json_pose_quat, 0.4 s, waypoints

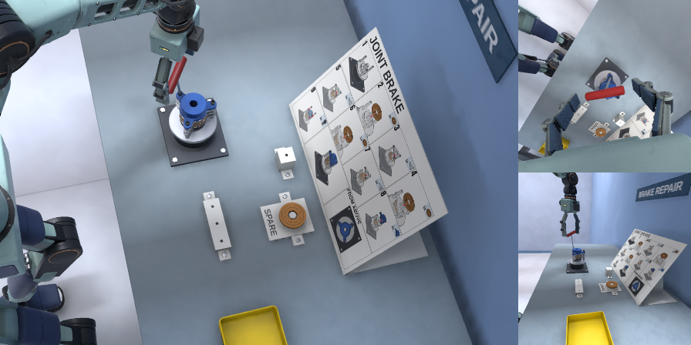R 454 195 1041, 1 1 -100, 59 81 1, 114. Base. Camera 278 -641 2384, 19 39 -90, 96 -25 9
{"arm": {"position": [0.454, 0.195, 1.041], "rotation": [0.003, 0.308, 0.951, 0.004], "gripper": 0.114}, "base": [0.000, 0.000, 0.000]}

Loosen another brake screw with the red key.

{"arm": {"position": [0.455, 0.195, 1.042], "rotation": [0.003, 0.307, 0.952, 0.004], "gripper": 0.083}}
